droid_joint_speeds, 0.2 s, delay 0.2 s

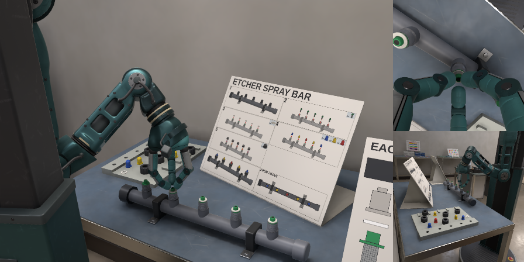R joints 48 -10 137 -36 -103 -134, 193 -218 105, -1 1 -100, 35 94 0, 8, tips 0 -13 152, 11 6 152, -11 6 152. Torso joints 714. Base. Camera -610 -416 556, 92 15 -37, 14 -99 -6

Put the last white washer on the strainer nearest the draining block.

[0.00, 0.07, 0.09, -0.03, -0.13, -0.10, 0.91, 0.000, 0.000, 0.000, 0.000, 0.000, 0.000, 0.000, 0.000, 0.000, 0.000, 0.000, 0.000, 0.00]
